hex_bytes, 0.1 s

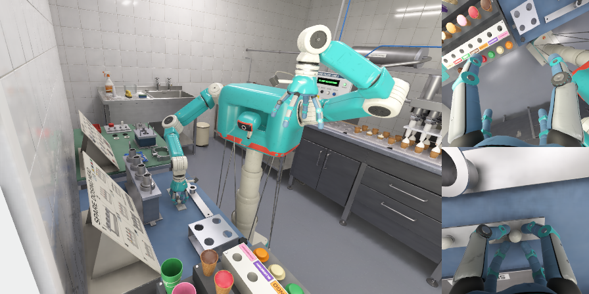R -158 711 930, 0 100 -1, -38 -1 -92, 30, tips 0 -21 123, 22 0 123, 0 22 123, -22 0 123. L 239 164 639, 0 100 0, -78 0 63, 126, tips 0 73 123, 73 0 123, 0 -73 123, -73 0 123. Base. Camera 736, 3 39 92, 100 -8 0

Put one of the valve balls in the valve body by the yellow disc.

800800800800800800D5280080E8007F38008008007E680080D800800800800800800800800000800800800800800800800800800800800800800800800
